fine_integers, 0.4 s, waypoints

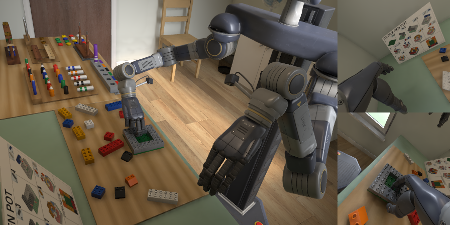R 414 -293 35, 0 1 -100, 25 97 1, 37, tips 15 21 124, 24 73 126, 6 73 125, -10 42 58, -22 41 53. L 547 187 288, 0 0 -100, -100 0 0, 96, tips 15 12 123, 21 -106 124, 4 -106 125, -13 -107 122, -28 -104 102. Base. Camera 962 393 718, -61 -57 -55, -74 66 12
41425,-29287,3457,-3987,-31108,-111,3748,1456,2065,12396,2419,7309,12564,629,7316,12528,-964,4168,5848,-2199,4094,5264,54706,18660,28772,22211,-22209,-36,9600,1503,1198,12309,2112,-10566,12424,401,-10620,12530,-1256,-10691,12154,-2816,-10436,10223,0,0,0

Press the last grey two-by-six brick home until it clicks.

41435,-29341,5104,-3985,-31110,-113,3751,1472,2123,12392,2416,7318,12561,626,7325,12525,-961,4046,6452,-2160,3997,5759,54719,18650,28750,22203,-22202,-26,9600,1501,1198,12309,2112,-10566,12424,401,-10620,12530,-1257,-10691,12154,-2817,-10436,10223,-1,0,3
